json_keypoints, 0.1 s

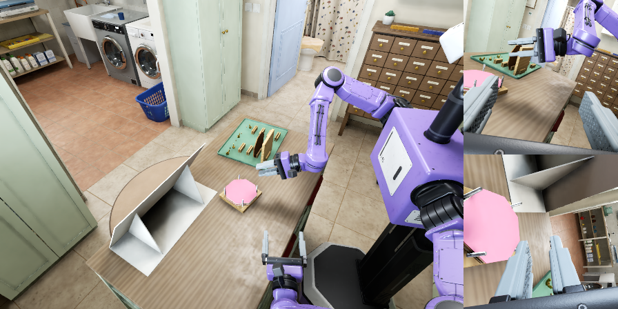R 567 4 153, 92 4 -39, 39 -16 91, 23. L 467 285 163, 8 -100 6, -99 -7 13, 94. Base. Camera 542 710 868, 14 -73 -67, -98 -19 -1
{"right": {"points": [456.3, -0.8, 199.8, 558.3, 7.7, 133.6, 575.2, 0.7, 172.9]}, "left": {"points": [458.3, 404.1, 155.2, 411.1, 280.8, 170.2, 523.9, 288.6, 155.4]}, "base": [0.0, 0.0, 0.000]}

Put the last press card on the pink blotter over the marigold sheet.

{"right": {"points": [470.0, -45.8, 266.3, 560.7, -29.6, 186.3, 583.5, -38.7, 222.0]}, "left": {"points": [458.3, 404.3, 155.2, 411.2, 281.0, 170.2, 523.9, 288.8, 155.3]}, "base": [0.0, 0.1, 0.000]}
